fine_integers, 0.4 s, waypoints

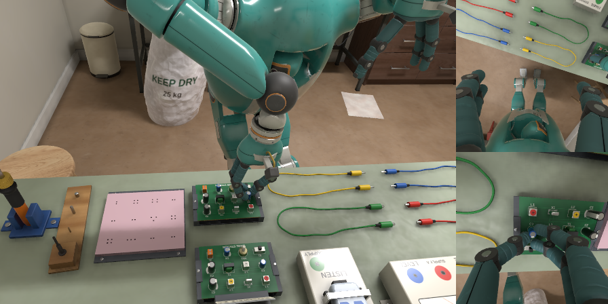R 443 -272 42, 3 -11 -99, -14 -98 11, 0, tips 0 -9 145, 12 11 147, -12 5 145. L 439 -2 297, 0 0 -100, 0 -100 0, 126, tips 0 75 145, 12 -74 147, -12 -74 147. Camera 815 -505 547, -67 32 -68, 37 93 7
44326,-27191,4233,30223,-2133,590,2,0,-946,14498,1152,1071,14685,-1151,462,14481,43918,-246,29705,31409,6,-10,12610,0,7514,14545,1151,-7403,14656,-1152,-7403,14656

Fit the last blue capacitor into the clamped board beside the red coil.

44320,-27186,3849,30220,-2128,586,33,0,-646,14399,1151,451,14460,-1152,537,14489,43913,-249,29705,31409,6,-11,12610,0,7514,14545,1152,-7403,14656,-1152,-7403,14656
